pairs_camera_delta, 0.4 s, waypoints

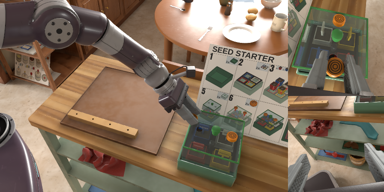R 2 368 460, 1 -26 97, 100 0 -1, 94. L 152 61 757, 67 68 31, -36 66 -66, 31. Base. Camera 1609, -4 -71 -71

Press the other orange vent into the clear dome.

R: position x=+0 y=+0 z=+0 | L: position x=+20 y=+16 z=+7 grip=-11 | base forward=+0 left=+0 turn_left=+0.0
